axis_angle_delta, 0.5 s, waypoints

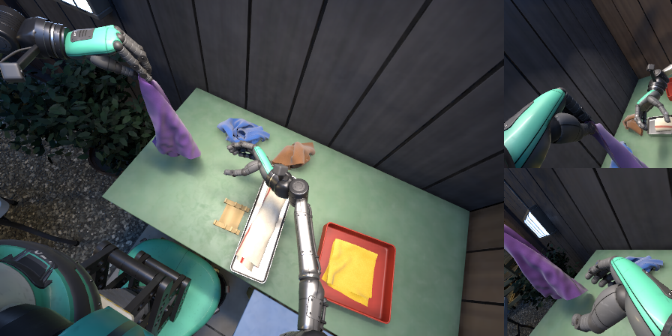R 500 -137 966, -34 87 -36, 93 37 -1, 63, tips 15 8 124, 21 86 125, 4 85 125, -13 86 121, -27 88 109. L 497 70 1179, 29 -47 -83, -52 65 -55, 0, tips 13 -44 125, 18 -53 126, 3 -49 126, -13 -47 121, -27 -49 109. Base. Camera 238 -305 1560, 41 15 -90, 45 -89 5

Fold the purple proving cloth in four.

right position: 0.2 1.4 -0.4; rotation: 0.11 0.08 0.99 5.8; gripper: 6.3; thumb: 0.0 -0.1 0.0
left position: -1.0 0.2 0.1; rotation: -0.04 -0.07 -1.00 15.5; thumb: 0.5 -2.5 -1.1; index: 0.2 1.7 -0.7; middle: 0.1 0.8 -0.5; ring: 0.0 0.0 0.0; little: 0.0 0.0 0.0
base: 0.0 0.0 0.0
